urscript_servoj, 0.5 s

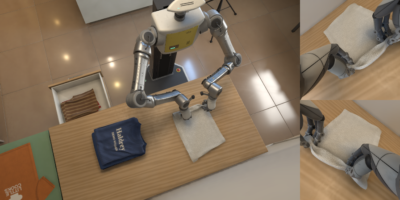R joints 73 45 -105 118 43 -57 104, 522 -69 834, -35 9 -93, 94 9 -34, 6, tips 17 40 133, 25 61 135, 7 63 135, -11 58 132. L joints 29 31 -50 117 32 -92 64, 517 89 833, -35 -9 -93, -93 9 34, 6, tips 17 -39 134, 25 -61 135, 7 -62 136, -11 -55 132. Torso joints 773. Base. Camera 870 -483 2459, -31 11 -94, 33 94 0
servoj([1.2788, 0.7829, -1.8318, 2.0554, 0.7538, -0.9880, 1.8211]) # right
rq_move(239) # right
set_thumb([0.017, 0.040, 0.133]) # right
set_index([0.025, 0.061, 0.135]) # right
set_middle([0.007, 0.063, 0.135]) # right
set_ring([-0.011, 0.058, 0.132]) # right
servoj([0.5137, 0.5395, -0.8740, 2.0407, 0.5516, -1.6133, 1.1125]) # left
rq_move(239) # left
set_thumb([0.017, -0.039, 0.134]) # left
set_index([0.025, -0.061, 0.135]) # left
set_middle([0.007, -0.062, 0.136]) # left
set_ring([-0.011, -0.055, 0.132]) # left
set_torso([0.773])
set_base([0.000, 0.000, 0.0000])

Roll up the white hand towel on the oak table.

servoj([1.2673, 0.7987, -1.8337, 2.0901, 0.7318, -1.0038, 1.8359]) # right
rq_move(255) # right
set_thumb([0.017, 0.049, 0.130]) # right
set_index([0.024, 0.057, 0.133]) # right
set_middle([0.007, 0.061, 0.134]) # right
set_ring([-0.011, 0.057, 0.132]) # right
servoj([0.5000, 0.5341, -0.8847, 2.0697, 0.5358, -1.6325, 1.1296]) # left
rq_move(255) # left
set_thumb([0.018, -0.049, 0.131]) # left
set_index([0.024, -0.055, 0.133]) # left
set_middle([0.006, -0.058, 0.134]) # left
set_ring([-0.011, -0.056, 0.132]) # left
set_base([0.012, 0.005, -0.0003])
